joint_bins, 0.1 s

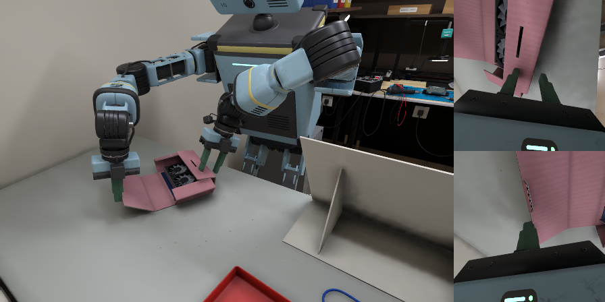R joints 108 22 -95 65 -100 80 -13, 644 -177 58, 15 -8 -99, -84 52 -17, 0. L joints 130 8 -121 119 61 -53 1, 410 -33 60, 37 -24 -90, -76 48 -44, 42. Torso joints 442. Base. Camera 974 383 497, -75 -46 -48, -51 86 -4

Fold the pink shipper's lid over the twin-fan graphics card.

126 127 127 126 128 127 127 0 126 126 126 124 128 132 127 58 130 128 128 128
